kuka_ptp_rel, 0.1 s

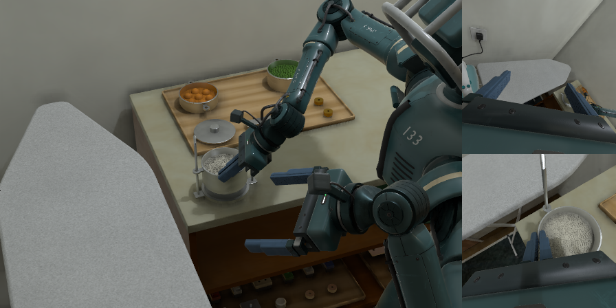R joints 90 58 -118 125 25 -58 -91, 483 -225 85, 69 3 -73, 7 -100 1, 5. L joints 15 71 44 135 -85 82 39, 363 312 450, 84 -37 -40, -27 -92 28, 110. Torso joints 431. Base. Camera 333 1161 1199, 8 -79 -60, -100 -8 -2

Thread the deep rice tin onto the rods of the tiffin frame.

R: PTP_REL {A1 -0.74, A2 -0.21, A3 -0.12, A4 -0.43, A5 -0.89, A6 0.24, A7 0.50}
R: GRIP(0.4)
